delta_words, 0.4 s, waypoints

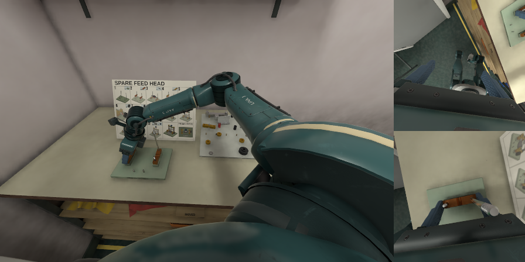R -288 434 370, -43 90 3, 5 -1 100, 75. L -316 162 1, 0 100 0, 74 0 67, 110. Base. Head -42 40. Camera 1327, 0 64 77, 100 0 0

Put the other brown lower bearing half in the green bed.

R down 3 tipright 1 open 15 L right 0 B500500500 E501500
